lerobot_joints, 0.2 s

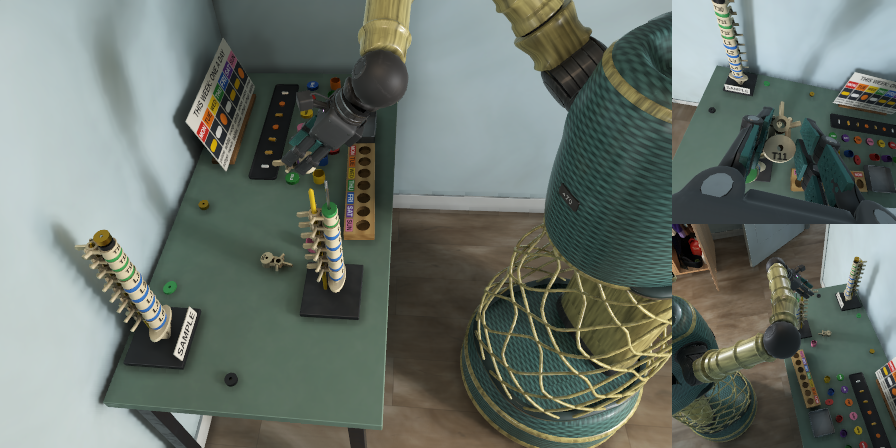R joints 144 34 53 120 -93 -78 106, 704 -159 417, 56 -32 -76, -49 -87 1, 38. Torso joints 568. Base. Camera 800 554 1063, -13 -63 -77, -96 28 -7
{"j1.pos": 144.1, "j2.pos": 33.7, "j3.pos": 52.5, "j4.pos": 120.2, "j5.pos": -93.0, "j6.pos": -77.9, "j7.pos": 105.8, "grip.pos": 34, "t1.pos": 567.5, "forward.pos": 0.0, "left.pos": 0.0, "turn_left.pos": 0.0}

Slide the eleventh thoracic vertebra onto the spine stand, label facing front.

{"j1.pos": 144.7, "j2.pos": 30.8, "j3.pos": 54.8, "j4.pos": 119.5, "j5.pos": -90.0, "j6.pos": -79.1, "j7.pos": 107.1, "grip.pos": 25, "t1.pos": 568.0, "forward.pos": 0.0, "left.pos": 0.0, "turn_left.pos": 0.0}
